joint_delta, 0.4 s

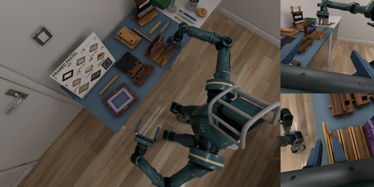R joints 59 88 -52 91 -56 83 -68, 420 -427 138, 20 57 -79, 94 -33 0, 22. L joints 31 49 -16 111 -46 70 -67, 398 134 225, -6 -100 -7, -98 8 -20, 110. Torso joints 254. Base. Camera 449 179 1154, 7 -23 -97, -95 -31 0

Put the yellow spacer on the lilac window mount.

R500500500500500500500492
